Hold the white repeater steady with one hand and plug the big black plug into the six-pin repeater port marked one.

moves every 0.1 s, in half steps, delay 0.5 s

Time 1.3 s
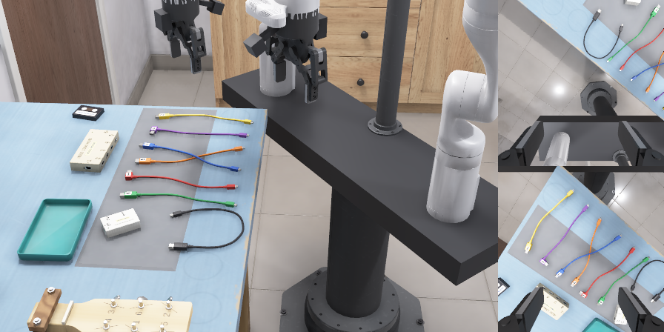C536 R460662571500600500555500416085e479565645 L515644507500600500445500584085e594560509

hold
L484512500500492500500
L460528498500482500500
L440542495500472500500e438516465
L430548497500466500500e426516486
L423552499500464500500e422518491
L420556497499462502500
L417558494499460502500
L410560496499458502500
L406564496499456502500
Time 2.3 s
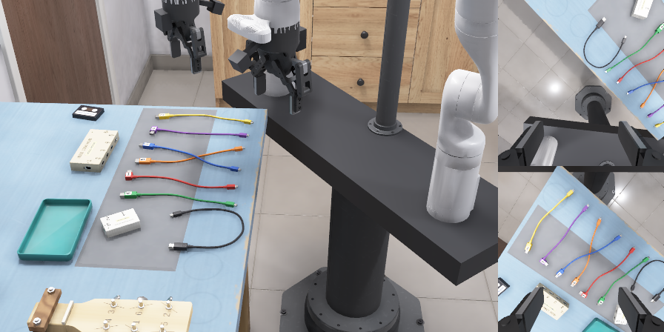C536 R461662571500600500555500416085e479565645 L506651507500600501432500574085e586562503

L403568496500456503500
L403568496500454503500
L402566497499454502500
L403566496497454503500
L404568494497454503500
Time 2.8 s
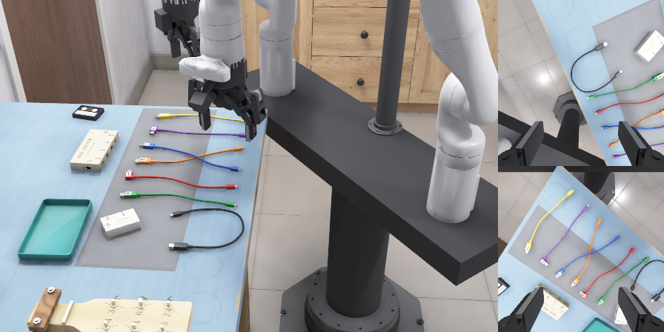C536 R460662571500600500555500416085e479565645 L482667506501600501410501543085e561571498

L403568496499456502500
L409562498499458502500
L417556494499460502500
L424550495500466503500
L438544496500472503500
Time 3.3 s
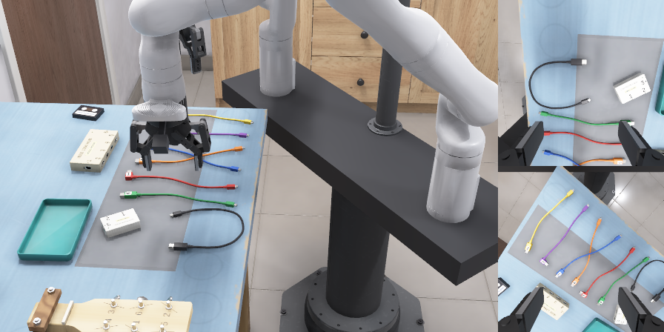C536 R460662571500600500555500416085e479565645 L453687505501600500400501495085e530592500

L457532499499480502500
L477514500499490502500
hold
hold
hold
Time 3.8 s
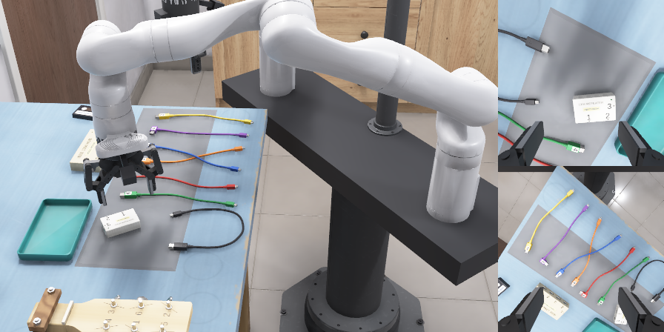C536 R460662571500600500555500416085e479565645 L432703504501600501408501461085e509618506

hold
L500512497
L500524497
L500538497
L498542499500500503500
